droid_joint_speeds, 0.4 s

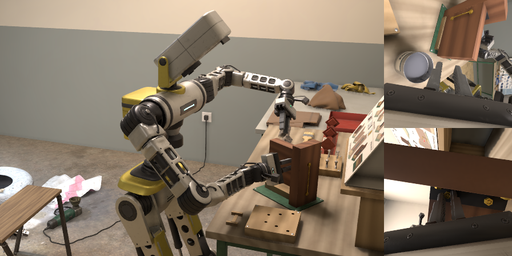R joints 48 11 -89 93 -57 -35 -5, 454 181 966, 65 76 9, 32 -16 -93, 12. L joints 98 102 -104 97 138 -78 -24, 336 405 1007, 21 -74 -64, -29 -67 68, 24. Torso joints 426. Base. Camera 880 -1400 1667, -45 83 -33, 88 47 0

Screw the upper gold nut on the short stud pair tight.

[-0.04, -0.01, 0.12, 0.10, 0.49, -0.01, 0.12, 0.94, 0.00, 0.00, 0.00, 0.00, 0.00, 0.00, 0.00, 0.78, 0.000, 0.000, 0.000, 0.000]
